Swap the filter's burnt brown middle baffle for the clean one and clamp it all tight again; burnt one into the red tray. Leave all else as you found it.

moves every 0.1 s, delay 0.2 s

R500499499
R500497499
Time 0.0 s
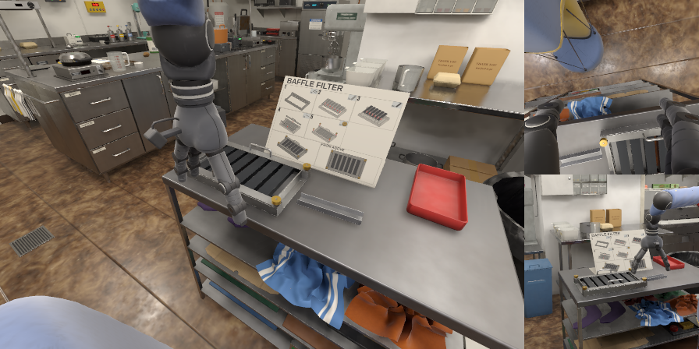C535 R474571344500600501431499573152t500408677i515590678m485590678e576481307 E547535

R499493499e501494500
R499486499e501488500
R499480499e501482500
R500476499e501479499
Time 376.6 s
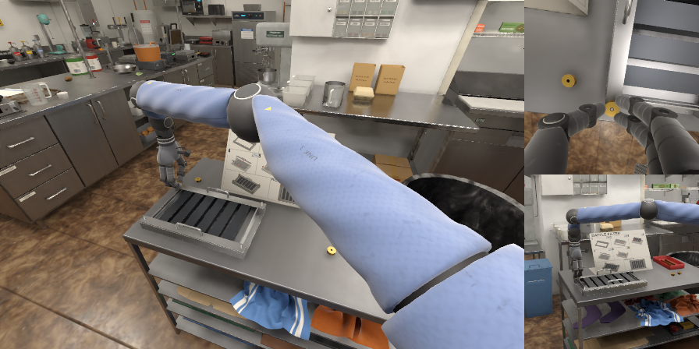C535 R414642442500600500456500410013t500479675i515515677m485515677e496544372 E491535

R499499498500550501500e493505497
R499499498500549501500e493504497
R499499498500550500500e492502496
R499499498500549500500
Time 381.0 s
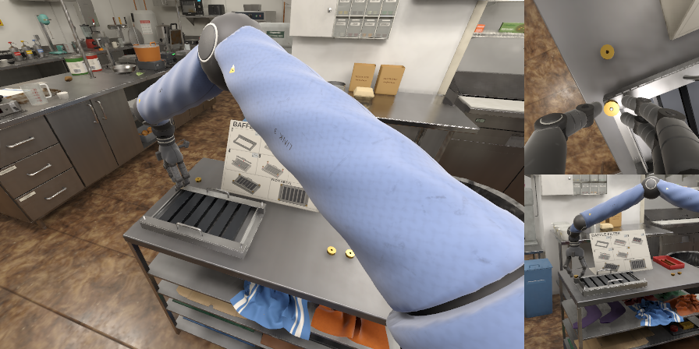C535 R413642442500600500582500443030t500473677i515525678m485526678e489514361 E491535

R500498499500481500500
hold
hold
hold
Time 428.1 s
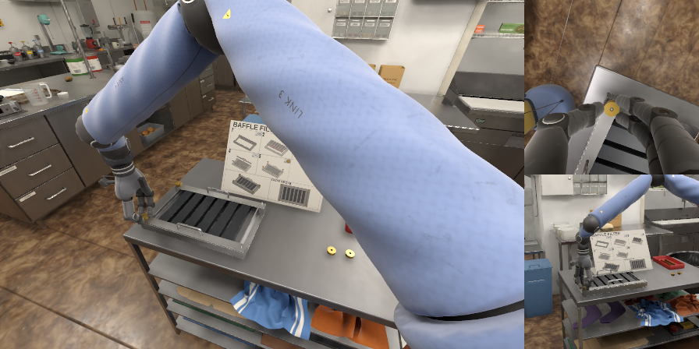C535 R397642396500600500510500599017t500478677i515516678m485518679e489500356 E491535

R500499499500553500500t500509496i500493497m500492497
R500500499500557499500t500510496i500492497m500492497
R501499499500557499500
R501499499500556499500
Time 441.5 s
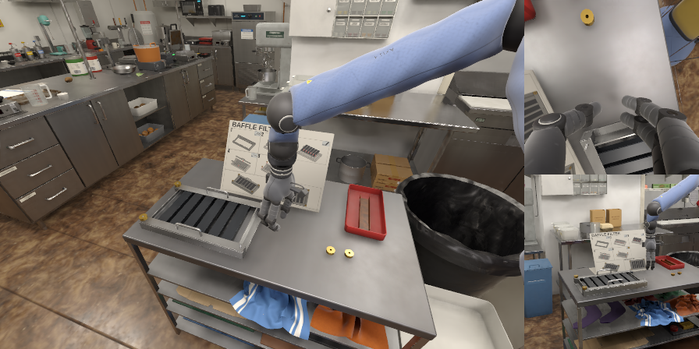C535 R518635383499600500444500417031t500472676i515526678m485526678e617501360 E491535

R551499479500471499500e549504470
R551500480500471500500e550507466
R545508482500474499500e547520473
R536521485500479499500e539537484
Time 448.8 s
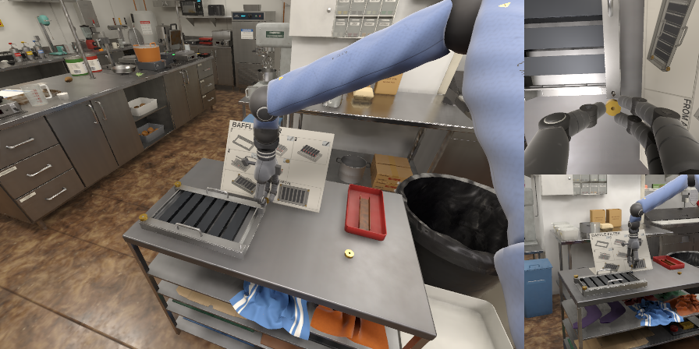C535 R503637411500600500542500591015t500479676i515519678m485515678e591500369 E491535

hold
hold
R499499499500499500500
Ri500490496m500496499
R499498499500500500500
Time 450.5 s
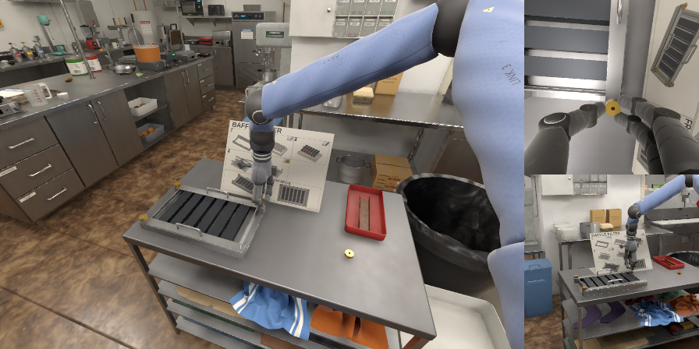C535 R499640413500600500532500595015t500479676i515519678m485515678e587501371 E491535

hold
hold
R499501499500507500500
R499501499500516500500
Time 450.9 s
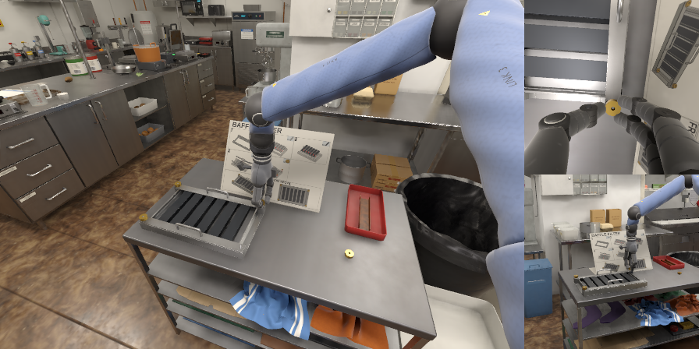C535 R499642413500600500532500595015t500479676i515519678m485514677e587502372 E491535

R499500499500529500500e503511503
R500500499500541499500
R500501499500548499500
R500501499500551500500
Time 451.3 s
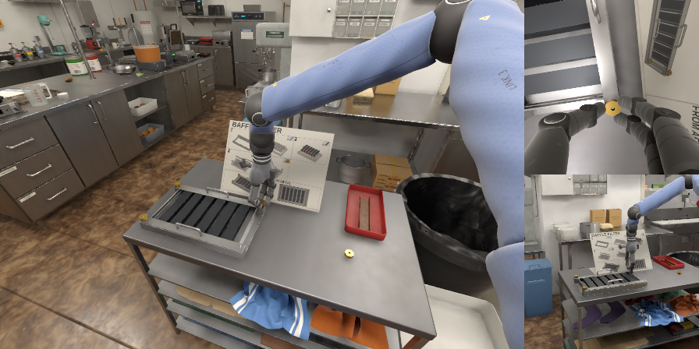C535 R499641413500600500558500581015t500479676i515518677m485514677e588504372 E491535

R500500499500551500500m500499499e507517505
R500501499500551500500
R500501499500551499500
R501500499499551499500e505517504
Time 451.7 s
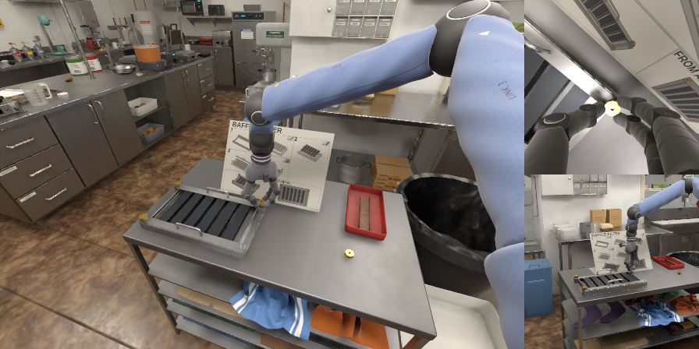C535 R499642413500600500597500524015t500479676i515518677m485514677e591511374 E491535

R501500498499551499500
R501501498500551500500
R501501498500551499500i500493498m500499500e505516503
R501500498500551499500
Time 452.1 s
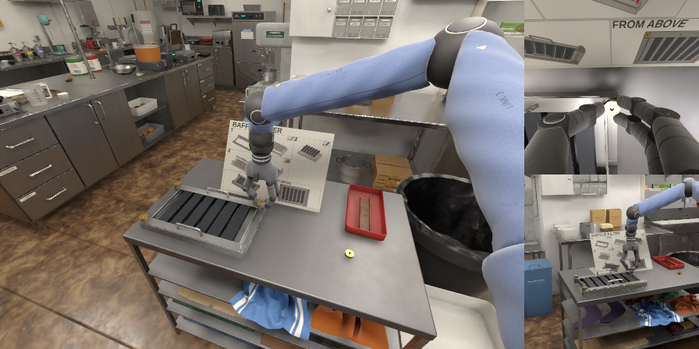C535 R499642413500600500588500453015t500478676i515517677m485514677e593516375 E491535

R501501497499550499500
R501501497499551500500e504516503
R501501497500552499500
R501501497500551499500
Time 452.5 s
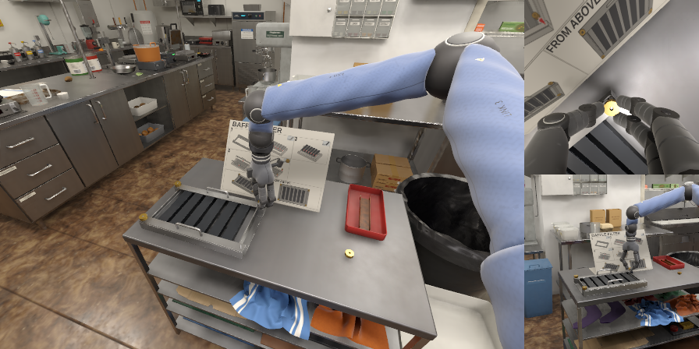C535 R499642413499600500526500404015t500477676i515516677m485513677e596523376 E491535

R501501496499550499500e502516503
R501501496499551500500e503513502
R501501496499552500500e502513502
R500500496499551500500
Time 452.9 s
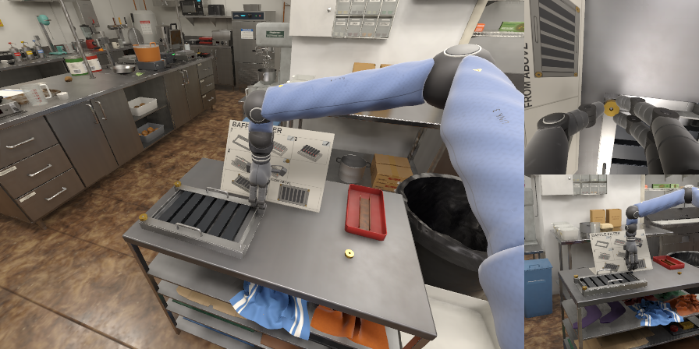C535 R499642413500600501455500410015t500477676i515516677m485514677e597528376 E491535

R499500497499551499500t500511496i500498499
R499500497499551499500
R499500497500551499500e500512502
R499499497500548500500e498498500
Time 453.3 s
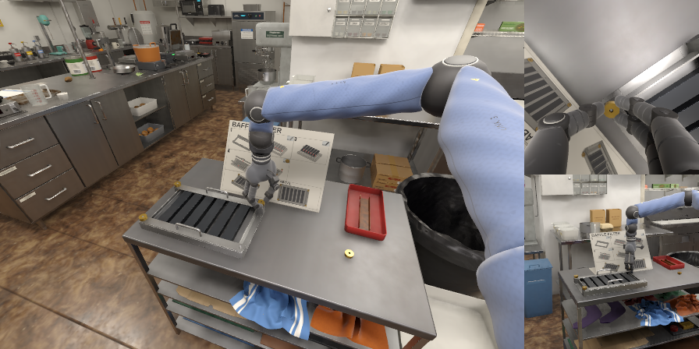C535 R499642413500600500411500455014t500478676i515514676m485515677e598532377 E491535

R499499496500547500500e498492499
R499499497500548500500e499499500
R499500497499549500500m500495499
R498500498499549500500
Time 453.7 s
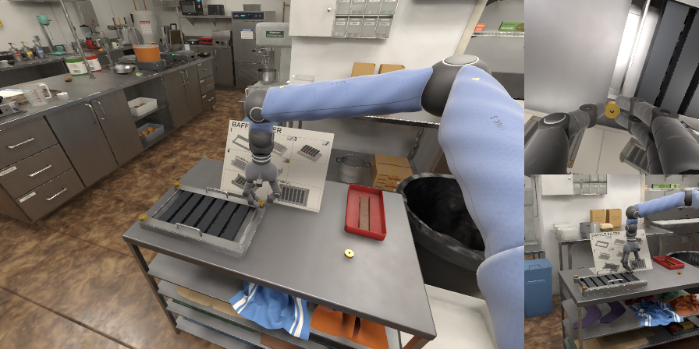C535 R499642413500600501405500531014t500479676i515515676m485517678e598531377 E491535

R498499498500549500500e499498500
R498499498500547500500e498491499
R499499498500548499500
R499499498499548500500m500493497e502510501
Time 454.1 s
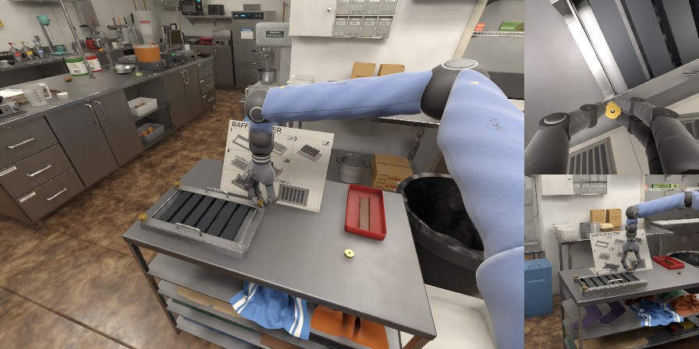C535 R499642413500600501447499585014t500480675i515516677m485517678e598531377 E491535

R499499498499536500500
R499499498500516500500
hold
R499499498500500500500
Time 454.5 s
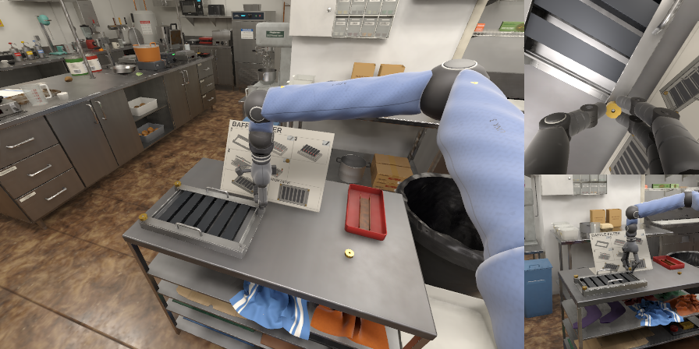C535 R499642413500600500494500600014t500481675i515516677m485518678e598534377 E491535

Rt500506498m500493498
R500499499500498500500t500503499i500498499m500497499e499498500
R500498499500494500500t500499500i500501500m500501500e499492499
R500498499500482500500t500498500i500502500m500502500e495482498
R500498499500466500500t500497500i500503500m500503500
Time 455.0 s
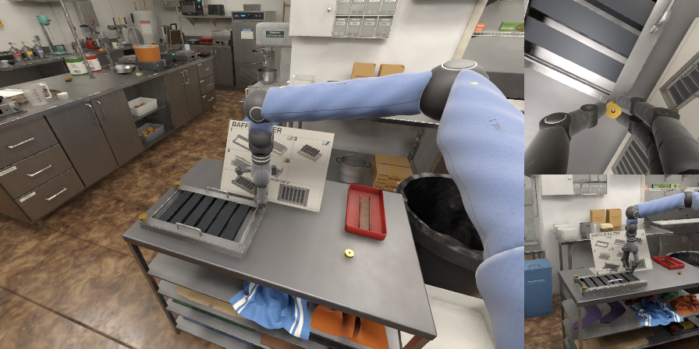C535 R499642413500600500493500600014t500480675i515516677m485518678e598533377 E491535

R499498499500455500500t500496500i500504500m500504500e497485498
R499499499500451500500m500504500
R500498499500450500500i500503500m500504500
R499498498500449500500i500503501e498489498
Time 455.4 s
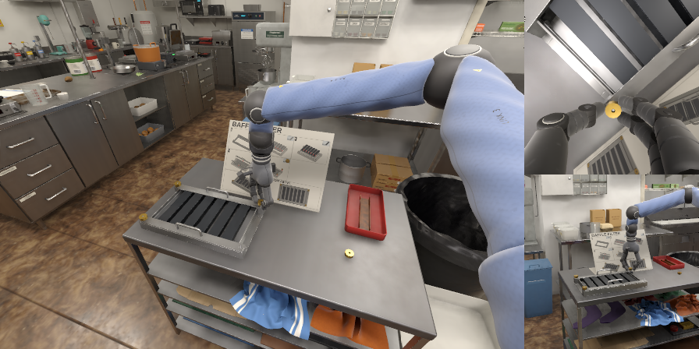C535 R499642413500600500444500583022t500476676i515521677m485522678e596525376 E491535

R500498498500449500500t500499501i500503501m500502500
R499498499500449500500t500498501
R499498499500449500500e495488498
R499499499500451500500i500501500
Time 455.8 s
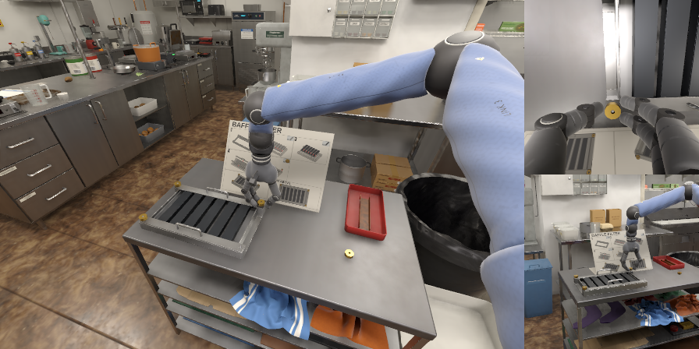C535 R499642413500600500406500533027t500475676i515524678m485525678e595521376 E491535

R499498499500454501500
R500499499500453501500e499499500
R500499499501451500500
R500499499501450500500
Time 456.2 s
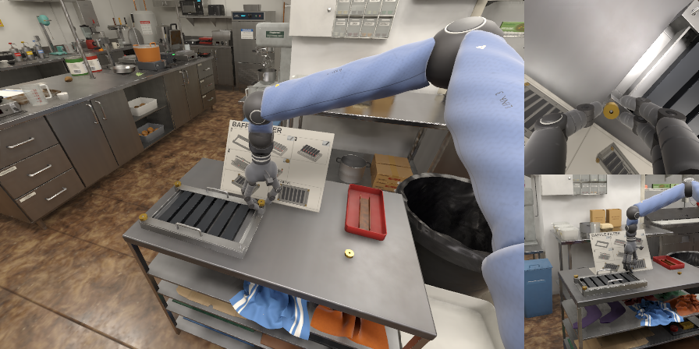C535 R499642413500600500410500456029t500473677i515525678m485525678e593516375 E491535

R499498499500449500500e493488498
R499498499500448500500
R499498499500449500500e492486497
R499498499500450501500
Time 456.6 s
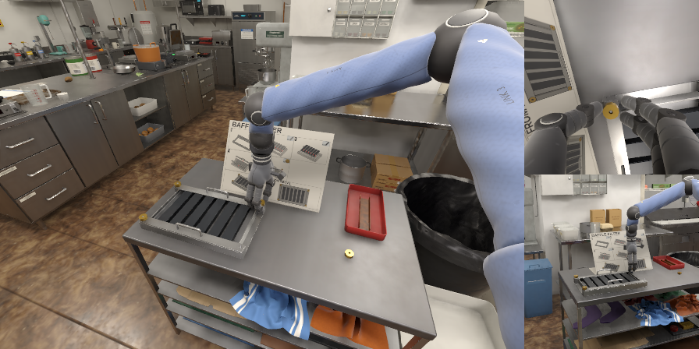C535 R499642413500600500464500407029t500473677i515525678m485525678e590511374 E491535

R500498499500449501500
R500498499501448500500e491486497
R499498499501449500500
R499498498500449500500e489485496
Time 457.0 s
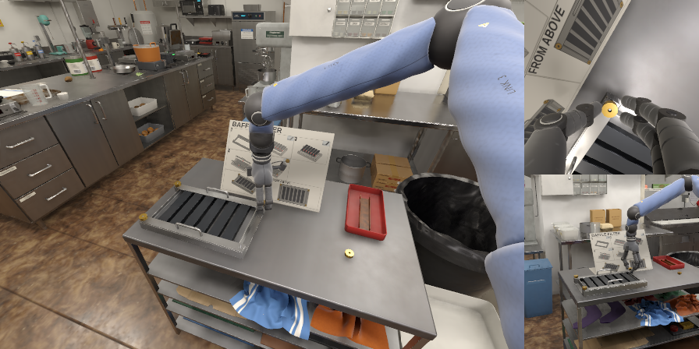C535 R499642413500600500536500407030t500473677i515525678m485525678e587504372 E491535

R500499499500449500500
R500498499500449501500
R500498499500449501500e490486496
R500498499500449500500
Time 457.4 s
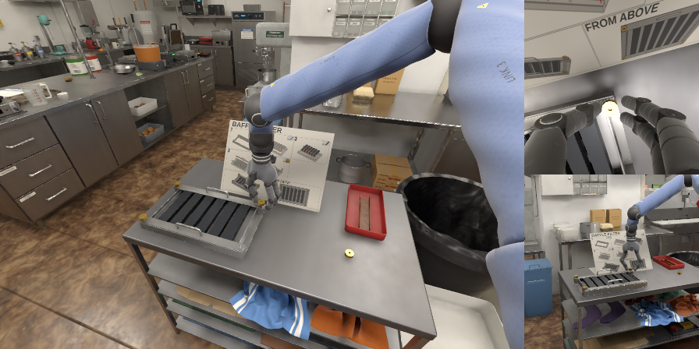C535 R499642413500600500589500455030t500473677i515525678m485525678e583498370 E491535

R499498499500450500500
R499498499500449501500e487486495
R500499499500448501500
R500498499501449500500
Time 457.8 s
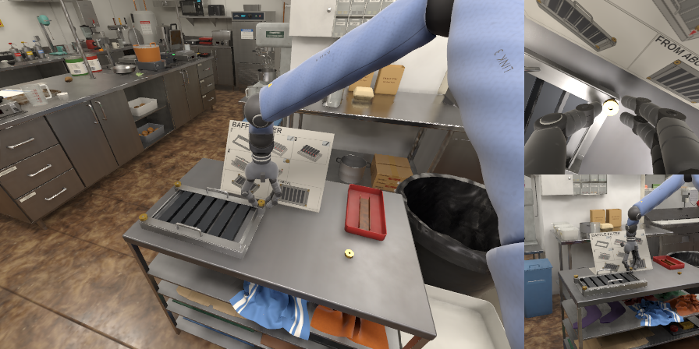C535 R499642413500600500596500527030t500473677i515525678m485525678e577491368 E491535

R500498498501448500500
R499498499500448501500e483486494
R500498499500462500500
R499498499500483500500
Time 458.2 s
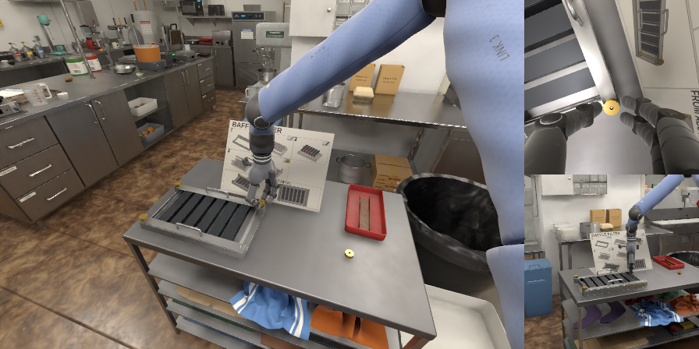C535 R499642413500600500551500586030t500473677i515525678m485525678e571484365 E491535

hold
hold
R498499500t500502500i500499500m500498500e503508504
R496499500t500505500i500496500m500495500e505511506
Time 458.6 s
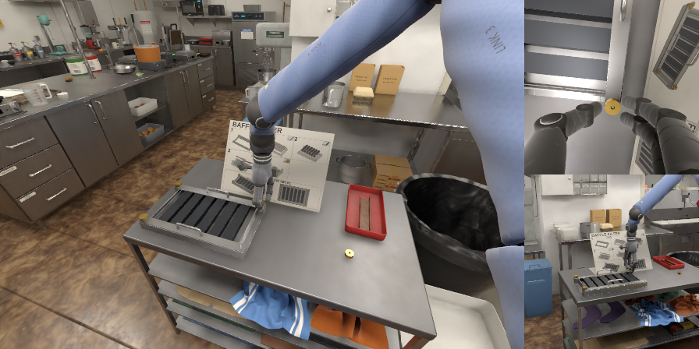C535 R499642413500600500528500596030t500473677i515525678m485525678e569482364 E491535

R497499500500501500500t500505500m500495500
R499498499500502500500t500505500i500496500m500495500
R499498498500502500500t500501500i500496500m500494500
R499499499500503500500i500496501m500495500
